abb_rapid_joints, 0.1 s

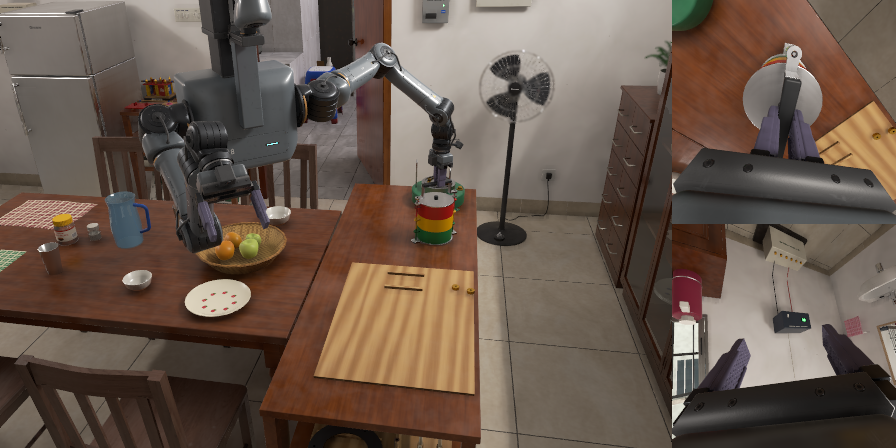R joints 49 -3 2 103 -17 -101 13, 674 -225 621, 78 0 -62, 0 100 0, 94. L joints 65 124 -116 83 -45 19 -41, -24 753 237, 0 -1 -100, 100 -8 0, 17. Torso joints 563. Base. Camera 1670 -490 1144, -80 38 -46, 44 90 -3
T_ROB_R: MoveAbsJ [49.2,-3.2,2.5,103.1,-16.5,-101.1,13.5], vmax, fine, tool0;
T_ROB_R: g_MoveTo 94.0;
T_ROB_L: MoveAbsJ [65.2,123.6,-115.8,83.2,-45.0,18.8,-40.6], vmax, fine, tool0;
T_ROB_L: g_MoveTo 16.8;
Set_torso [562.7];
Set_base [0.0,0.0,0.0];

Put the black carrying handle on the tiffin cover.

T_ROB_L: MoveAbsJ [66.3,122.6,-118.0,82.4,-43.6,18.5,-40.2], vmax, fine, tool0;
T_ROB_L: g_MoveTo 0.4;
